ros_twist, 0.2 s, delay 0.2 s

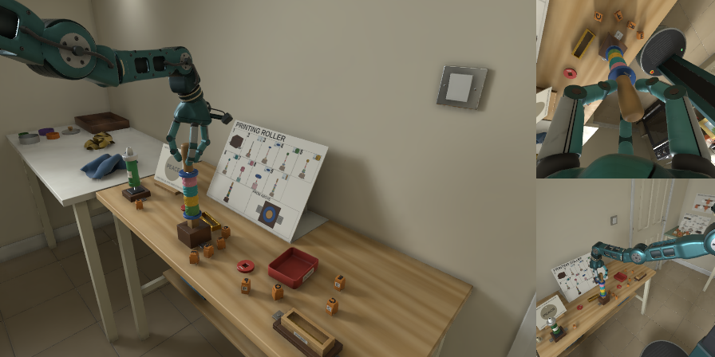R 580 297 1038, -22 -8 -97, -91 -34 24, 31, tips 0 -23 152, 22 13 153, -19 11 153. Base. Camera 348 -519 1351, 46 79 -41, 87 -50 2

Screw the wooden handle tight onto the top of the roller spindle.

twist: {linear: {x: 0.000, y: 0.000, z: 0.000}, angular: {x: 0.00, y: 0.00, z: 0.00}}
gripper: {position: 0.008}
thumb: {thumb_x: 0.000, thumb_y: 0.035, thumb_z: -0.018}
index: {index_x: -0.032, index_y: -0.017, index_z: -0.017}
middle: {middle_x: 0.041, middle_y: -0.025, middle_z: -0.020}
cmd_vel: {linear: {x: 0.000, y: 0.000}, angular: {z: 0.00}}
